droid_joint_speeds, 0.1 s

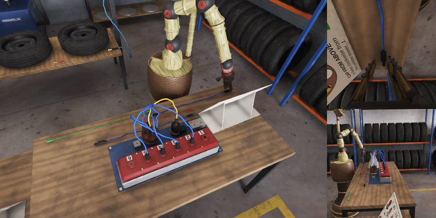R joints -36 -8 65 96 52 20 -98, 372 340 49, 4 36 -93, -100 8 -1, 35. Torso joints 222. Base. Camera 1117 -653 1059, -58 31 -75, 46 89 1

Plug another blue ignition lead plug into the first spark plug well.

[0.01, -0.05, 0.07, 0.00, 0.05, -0.01, -0.06, 0.73, 0.000, 0.000, 0.000, 0.00]
